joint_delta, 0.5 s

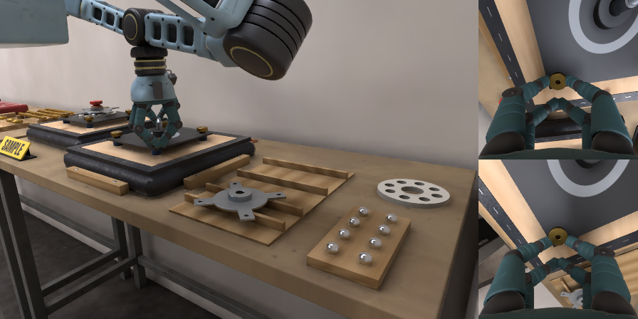R joints 42 46 -76 138 52 -99 112, 267 -116 84, 0 0 -100, 89 -45 0, 14, tips 17 -15 130, 19 16 130, -19 5 126, -19 -5 126. L joints 90 26 -111 101 -95 70 -116, 429 65 85, 0 1 -100, -98 20 0, 17, tips 20 16 131, 19 -18 132, -19 -4 127, -19 5 127. Torso joints 740. Base. Camera -182 -669 255, 76 58 -30, 60 -80 -3

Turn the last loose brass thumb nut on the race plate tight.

R475480520497484484631486t502522488i496464477m500478485r500522486 L499504501501501497491504t500503500i500497500m500497500r500503500
